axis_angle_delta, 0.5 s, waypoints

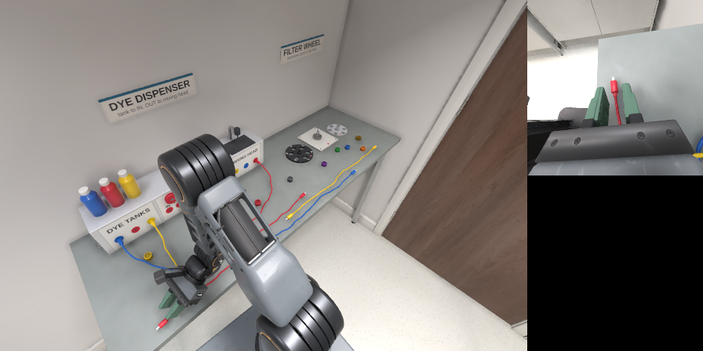R 326 193 41, -13 83 -55, 99 16 1, 24. Base. Camera 6 118 747, 57 -43 -70, -60 -80 0

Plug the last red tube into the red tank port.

position: -0.7 2.0 -1.9; rotation: 0.05 -0.12 0.99 0.3
base: 0.0 0.0 0.0
